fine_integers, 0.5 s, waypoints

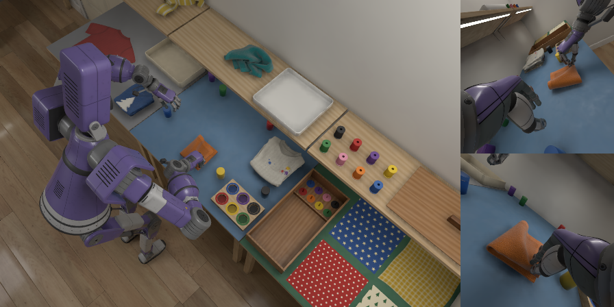R 400 -142 760, 20 2 -98, 98 9 20, 0, tips 15 38 126, 23 52 126, 4 51 127, -13 47 122. L 480 126 865, 8 -8 -99, -42 90 -11, 29, tips 15 -25 124, 21 -69 125, 4 -69 125, -13 -69 122. Base. Camera -50 -808 2353, 33 33 -88, 71 -70 1
40031,-14158,75996,20221,22099,2241,0,1501,3806,12577,2308,5200,12623,397,5098,12664,-1274,4700,12194,48023,12594,86498,-6638,30086,-1499,2932,1478,-2473,12439,2106,-6894,12540,391,-6915,12527,-1266,-6935,12195,0,0,0

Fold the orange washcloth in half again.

39751,-14173,75947,20231,22113,2281,0,1498,3904,12377,2198,5601,12523,397,5898,12564,-1273,5600,12194,48033,12597,86492,-6639,30087,-1497,2948,1490,-2449,12442,2102,-6884,12530,394,-6920,12524,-1263,-6911,12190,2,53,0
